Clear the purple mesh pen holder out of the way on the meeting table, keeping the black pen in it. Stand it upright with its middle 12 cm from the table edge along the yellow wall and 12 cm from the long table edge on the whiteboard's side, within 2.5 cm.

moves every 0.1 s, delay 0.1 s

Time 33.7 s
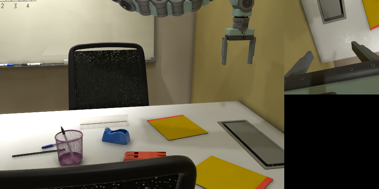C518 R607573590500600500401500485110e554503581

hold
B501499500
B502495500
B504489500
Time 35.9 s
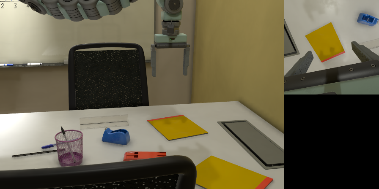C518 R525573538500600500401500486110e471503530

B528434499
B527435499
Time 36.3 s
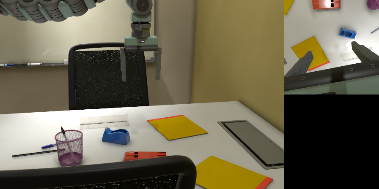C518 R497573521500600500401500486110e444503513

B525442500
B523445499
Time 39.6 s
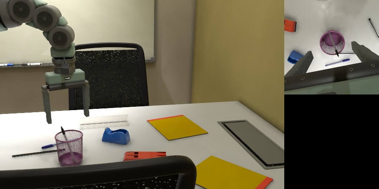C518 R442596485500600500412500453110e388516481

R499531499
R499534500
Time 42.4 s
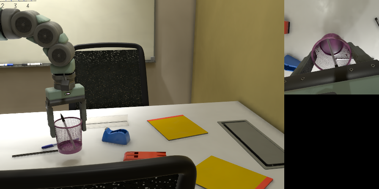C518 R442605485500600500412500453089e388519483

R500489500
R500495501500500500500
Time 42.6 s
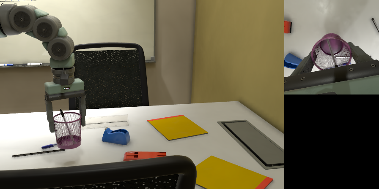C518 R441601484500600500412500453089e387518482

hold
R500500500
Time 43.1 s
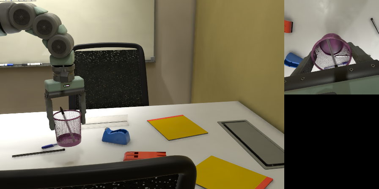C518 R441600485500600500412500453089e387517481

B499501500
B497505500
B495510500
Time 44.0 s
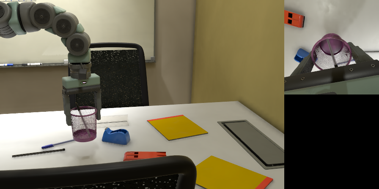C518 R455600494500600500412500453089e399517490

B477542500
B475545500
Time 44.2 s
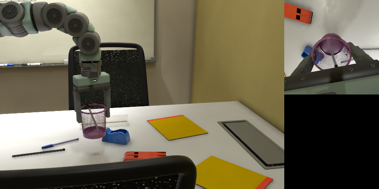C518 R462600501500600500412500453089e406517496

B473548500
B471552500
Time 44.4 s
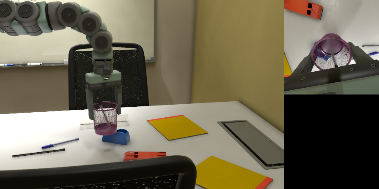C518 R474600510500600500412500453089e420517506

B469555501
B468557501
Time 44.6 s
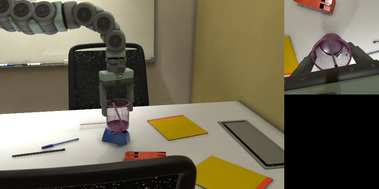C518 R483600516500600500412500453089e426517510

B467559500
B466561500
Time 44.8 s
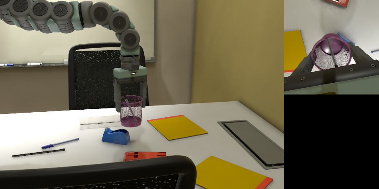C518 R494600525500600500412500453089e437517519

B465562500
B465563500
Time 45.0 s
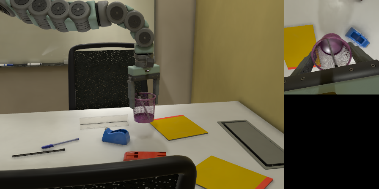C518 R510600537500600500412500453089e456517534

B465563500
B465564500
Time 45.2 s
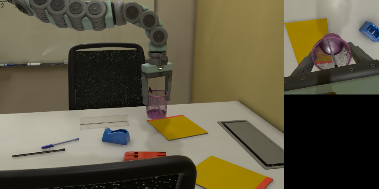C518 R519600544500600500412500453089e462517538

B465563500
B465563500
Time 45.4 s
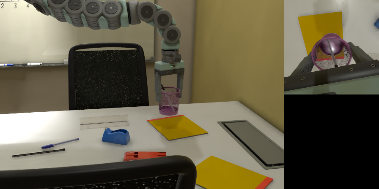C518 R532600554500600500412500453089e475517548

B466561500
B467560500
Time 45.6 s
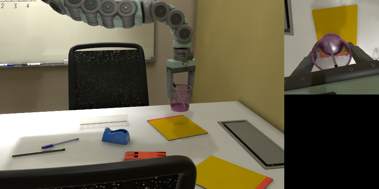C518 R548600566500600500412500453089e494517562

B467558500
B468556500
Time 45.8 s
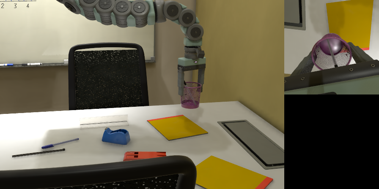C518 R560600575500600500412500453089e506517571

B470553501
B473550501
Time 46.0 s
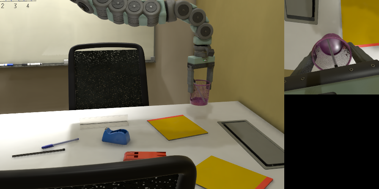C518 R568600581500600500412500453089e511517576

B474547500
B476543500
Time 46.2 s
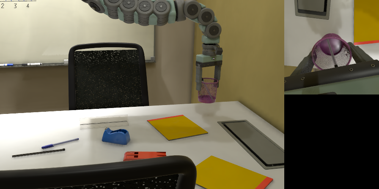C518 R578600589500600500412500453089e522517584

B478539500
B480535500
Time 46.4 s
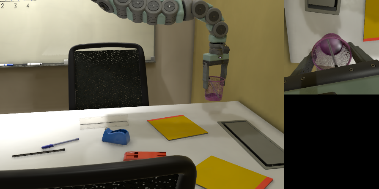C518 R588600597500600500412500453089e534517593

B483531500
B485527500
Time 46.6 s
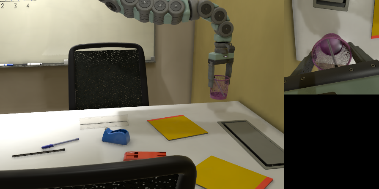C518 R593600601500600500412500453089e538517596

B488522500
B491517500
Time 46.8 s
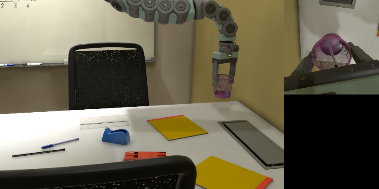C518 R599600605500600500412500453089e543517600

B494512500
B496507500
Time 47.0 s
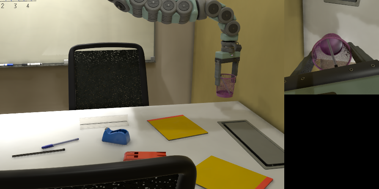C518 R602600607500600500412500453089e547517603

hold
hold
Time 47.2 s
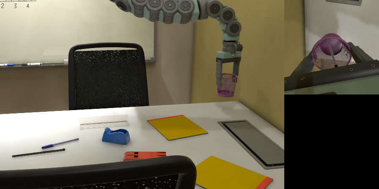C518 R603600608500600500412500453089e549517604

hold
hold
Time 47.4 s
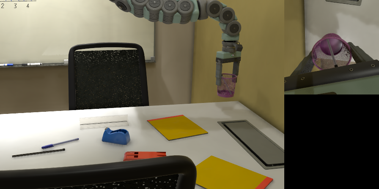C518 R603600608500600500412500453089e549517604

R503506495
R505514491
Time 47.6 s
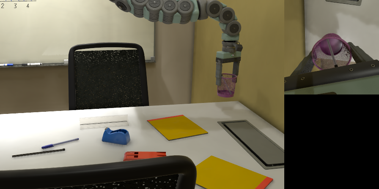C518 R603601607500600500412500453089e548517604

R505524492
R503532494
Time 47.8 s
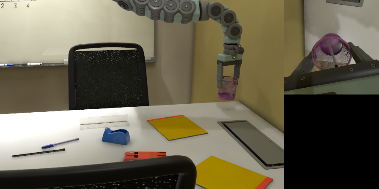C518 R604606605499600500412499453089e551518606

R502530498
R501524498
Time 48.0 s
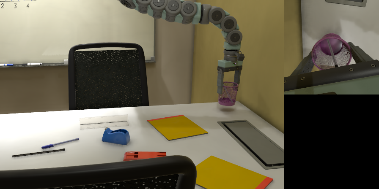C518 R604613605499600500412499453089e553519608

R501518498
R501512500
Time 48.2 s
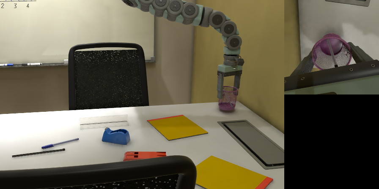C518 R604616604499600500412499453089e554519608

R502505500
hold
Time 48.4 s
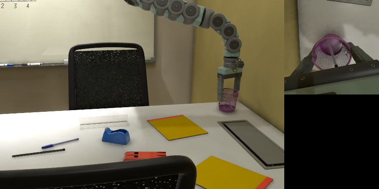C518 R605618604500600500412500453089e555520609

R499501500
hold
hold
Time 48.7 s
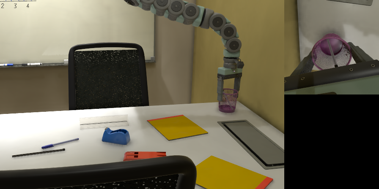C518 R605618604500600500412500453089e555520609

R499501500500500500521
hold
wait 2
